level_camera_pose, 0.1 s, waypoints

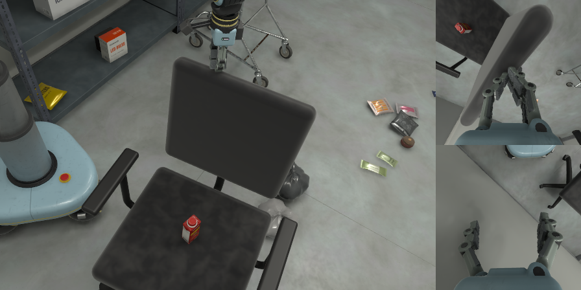R -739 574 283, -1 100 5, 97 0 24, 104. L 79 657 752, 2 100 1, -14 -1 99, 0. Camera 1622, 9 80 60, 99 -12 0
R315644321499600505597500524104 L520664438502600501486499599000

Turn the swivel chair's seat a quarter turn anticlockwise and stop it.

R316644320499600505597500524104 L501665437500600501463499593000
